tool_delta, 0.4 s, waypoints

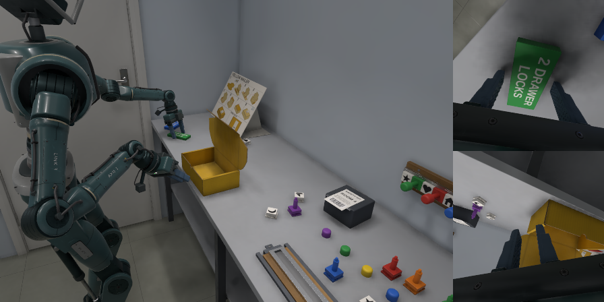R -146 559 922, 65 66 38, -73 40 55, 24. L -257 678 1580, 23 96 -13, 46 1 89, 71. Base. Camera 1456, 0 44 90, 100 0 0

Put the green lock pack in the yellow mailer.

R500500500 L500500500500500500494 B500500500
